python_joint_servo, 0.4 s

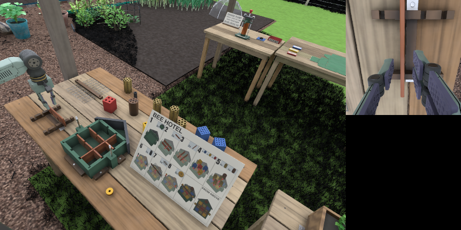R joints -41 105 80 90 75 100 86, 754 -57 114, 0 0 -100, -67 74 0, 28. Torso joints 571. Base. Camera -100 -503 821, 71 -18 -68, -15 -98 10
arm.servo_j([-0.715, 1.832, 1.391, 1.575, 1.300, 1.743, 1.496])
arm.gripper.move(0.028)
torso.move(0.571)
base.move(0.000, 0.000, 0.000)

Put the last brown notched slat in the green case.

arm.servo_j([-0.720, 1.797, 1.427, 1.619, 1.341, 1.700, 1.482])
